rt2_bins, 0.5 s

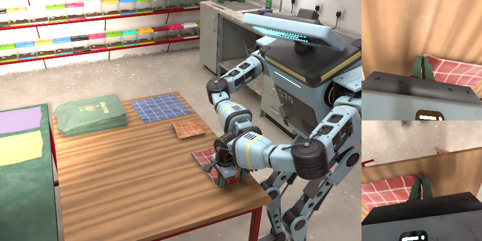R 390 99 795, 1 -10 -99, -6 99 -10, 7. L 491 104 794, 1 -12 -99, 6 -99 12, 5. Base. Camera 991 1023 1693, -30 -81 -50, -94 35 -2

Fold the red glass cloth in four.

0 128 126 128 128 128 128 241 128 126 128 128 128 128 255 128 128 128
